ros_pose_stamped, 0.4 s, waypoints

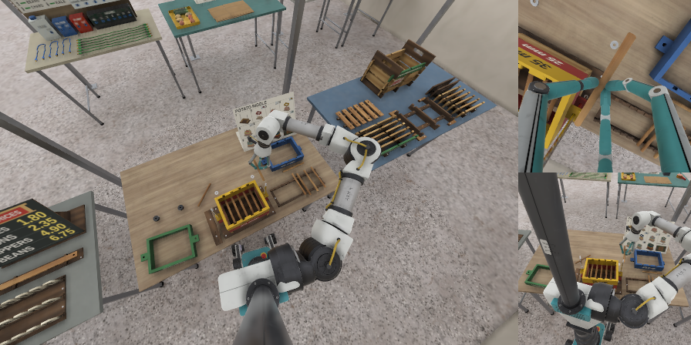R 526 -135 210, -3 14 -99, 14 -98 -14, 8, tips 0 -16 200, 5 5 200, -6 5 200. Base. Camera 99 -25 1051, 42 -11 -90, -26 -97 0
pose: {position: {x: 0.5258, y: -0.1354, z: 0.2102}, orientation: {x: -0.995, y: -0.071, z: 0.010, w: 0.069}}
gripper: {position: 0.0076}
thumb: {thumb_x: 0.0000, thumb_y: -0.0162, thumb_z: 0.1997}
index: {index_x: 0.0052, index_y: 0.0048, index_z: 0.1997}
middle: {middle_x: -0.0056, middle_y: 0.0048, middle_z: 0.1997}
base: {forward: 0.0000, left: 0.0000, turn_left: 0.000}

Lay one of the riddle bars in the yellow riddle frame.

pose: {position: {x: 0.4255, y: -0.0107, z: 0.2105}, orientation: {x: -0.991, y: -0.091, z: 0.012, w: 0.094}}
gripper: {position: 0.0005}
thumb: {thumb_x: 0.0000, thumb_y: -0.0111, thumb_z: 0.1983}
index: {index_x: 0.0015, index_y: 0.0014, index_z: 0.1981}
middle: {middle_x: -0.0021, middle_y: 0.0014, middle_z: 0.1981}
base: {forward: 0.0000, left: -0.0002, turn_left: 0.000}
